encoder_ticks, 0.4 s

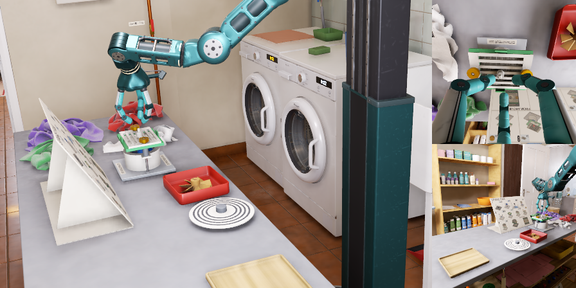R joints 18 42 58 -41 -99 -95, 547 -228 991, 0 0 -100, 35 94 0, 36, tips 0 -27 153, 22 13 152, -22 13 152. Torso joints 809. Base. Camera 624 1483 1514, -17 -92 -35, -98 20 -7
2256,2524,2705,1586,925,972,36,0,-27,153,22,13,152,-22,13,152,809,0,0,2048

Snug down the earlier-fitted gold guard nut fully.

2331,2564,2646,1618,1097,791,40,0,-28,153,25,14,152,-24,13,153,809,0,0,2048
